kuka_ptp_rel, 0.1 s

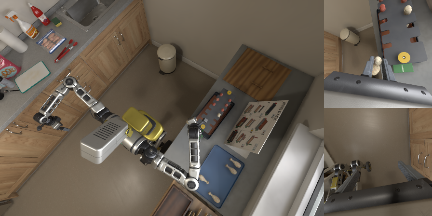R joints 23 114 -16 109 114 -91 11, 308 -458 178, 0 0 -100, 0 -100 0, 110. L joints 120 95 37 123 90 77 -66, -325 318 192, -55 -21 -81, 32 84 -44, 24. Torso joints 287. Base. Camera -27 381 1281, -20 -27 -94, -62 78 -9

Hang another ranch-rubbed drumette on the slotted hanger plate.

R: PTP_REL {A1 -0.02, A2 0.01, A3 0.06, A4 0.01, A5 0.01, A6 -0.02, A7 0.03}
L: PTP_REL {A1 -1.55, A2 3.85, A3 3.68, A4 -1.30, A5 8.49, A6 -1.33, A7 3.33}
L: GRIP(0.0)
